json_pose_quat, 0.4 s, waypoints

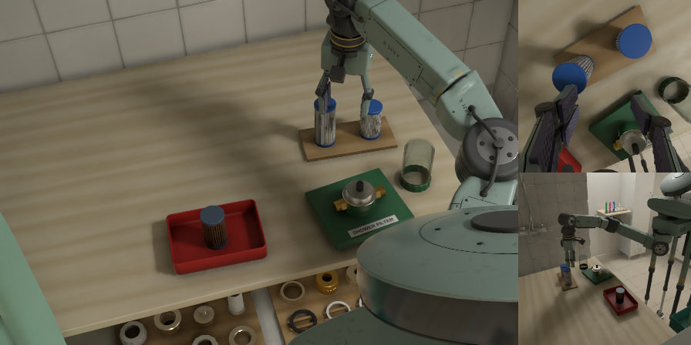R 806 -147 139, 0 1 -100, -60 -80 -1, 64. Camera -120 273 1021, 67 -17 -72, -31 -95 -6
{"arm": {"position": [0.806, -0.147, 0.139], "rotation": [0.006, -0.948, 0.317, 0.003], "gripper": 0.064}}

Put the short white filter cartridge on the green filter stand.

{"arm": {"position": [0.836, -0.220, 0.140], "rotation": [0.003, -0.930, 0.367, -0.001]}}
